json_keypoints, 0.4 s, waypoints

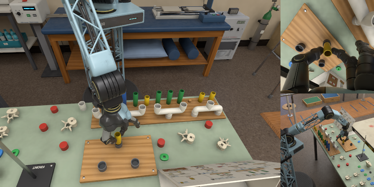R 778 -236 813, 0 3 -100, -38 92 3, 21, tips 0 -23 176, 30 95 177, 0 22 178, -30 94 177. Base. Camera 1156 -356 1421, -63 37 -69, 49 87 2
{"arm": {"points": [778.4, -240.0, 933.3, 785.8, -255.2, 812.8, 770.2, -217.2, 814.0], "thumb": [0.0, -22.7, 175.7], "index": [30.3, 94.8, 176.6], "middle": [0.0, 21.8, 177.6], "ring": [-30.3, 94.5, 176.7]}, "base": [0.0, 0.0, 0.000]}

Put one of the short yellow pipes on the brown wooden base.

{"arm": {"points": [778.3, -239.1, 915.2, 783.1, -247.7, 794.8, 773.0, -223.1, 795.6], "thumb": [0.0, -12.4, 172.1], "index": [30.3, 94.7, 176.7], "middle": [0.0, 5.9, 172.0], "ring": [-30.3, 94.4, 176.8]}, "base": [0.2, 0.0, 0.000]}
